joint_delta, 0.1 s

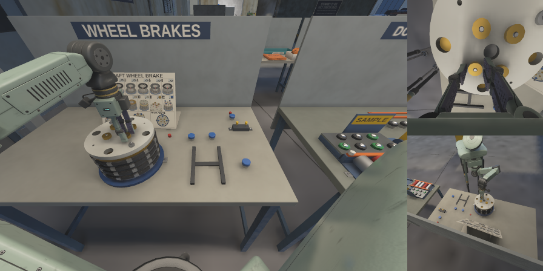R joints -47 115 77 93 64 100 -115, 716 -45 180, 0 0 -100, 89 -45 0, 35. Torso joints 619. Base. Head -34 40. Camera 226 -48 509, 63 -43 -64, -56 -83 0

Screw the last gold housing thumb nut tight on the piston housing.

R495520517500482482244489 B500500500 E500500
